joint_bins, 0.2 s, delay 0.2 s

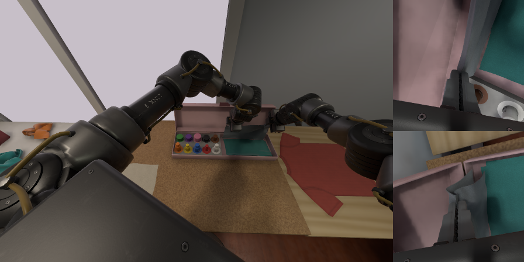R joints 90 -3 -120 39 -41 12 -154, 780 -40 937, 44 24 -86, -76 -42 -51, 2. L joints 98 2 -124 72 -66 -12 101, 681 138 936, 44 24 -87, -76 -42 -50, 2. Torso joints 768. Base. Head 30 47. Camera 120 40 1464, 59 34 -73, 50 -87 0

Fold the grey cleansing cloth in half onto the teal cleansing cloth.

127 134 129 140 130 120 130 0 125 127 129 132 127 124 133 0 128 128 128 128 128 128
